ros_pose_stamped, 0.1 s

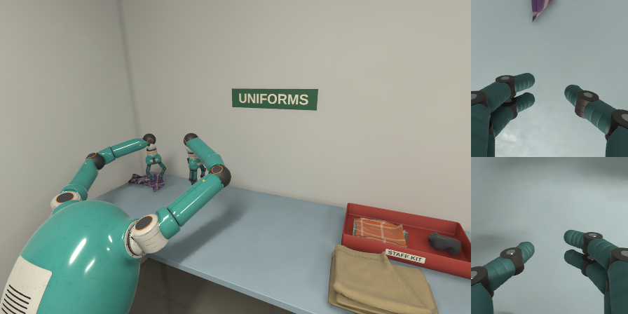R 572 -115 194, 17 -1 -98, -98 0 -17, 30, tips 0 -25 146, 12 23 147, -12 23 147. L 634 241 141, 8 -1 -100, 76 -65 7, 31, tips 0 25 146, 12 -23 146, -12 -23 147. Base. Camera -444 -844 735, 85 43 -32, 44 -90 -3
right_pose: {position: {x: 0.5721, y: -0.1148, z: 0.1942}, orientation: {x: -0.702, y: 0.706, z: -0.064, w: 0.060}}
right_gripper: {position: 0.0304}
right_thumb: {thumb_x: 0.0000, thumb_y: -0.0245, thumb_z: 0.1457}
right_index: {index_x: 0.0115, index_y: 0.0229, index_z: 0.1469}
right_middle: {middle_x: -0.0115, middle_y: 0.0230, middle_z: 0.1467}
left_pose: {position: {x: 0.6340, y: 0.2409, z: 0.1406}, orientation: {x: 0.908, y: 0.417, z: 0.034, w: 0.022}}
left_gripper: {position: 0.0306}
left_thumb: {thumb_x: 0.0000, thumb_y: 0.0245, thumb_z: 0.1457}
left_index: {index_x: 0.0115, index_y: -0.0232, index_z: 0.1465}
left_middle: {middle_x: -0.0115, middle_y: -0.0231, middle_z: 0.1468}
base: {forward: 0.0000, left: 0.0000, turn_left: 0.000}

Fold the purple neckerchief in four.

right_pose: {position: {x: 0.5721, y: -0.1148, z: 0.1942}, orientation: {x: -0.702, y: 0.707, z: -0.063, w: 0.059}}
right_gripper: {position: 0.0309}
right_thumb: {thumb_x: 0.0000, thumb_y: -0.0253, thumb_z: 0.1450}
right_index: {index_x: 0.0115, index_y: 0.0230, index_z: 0.1470}
right_middle: {middle_x: -0.0115, middle_y: 0.0238, middle_z: 0.1466}
left_pose: {position: {x: 0.6488, y: 0.2658, z: 0.1187}, orientation: {x: 0.936, y: 0.351, z: 0.025, w: 0.013}}
left_gripper: {position: 0.0309}
left_thumb: {thumb_x: 0.0000, thumb_y: 0.0245, thumb_z: 0.1455}
left_index: {index_x: 0.0115, index_y: -0.0229, index_z: 0.1463}
left_middle: {middle_x: -0.0115, middle_y: -0.0239, middle_z: 0.1468}
base: {forward: 0.0000, left: 0.0001, turn_left: 0.000}
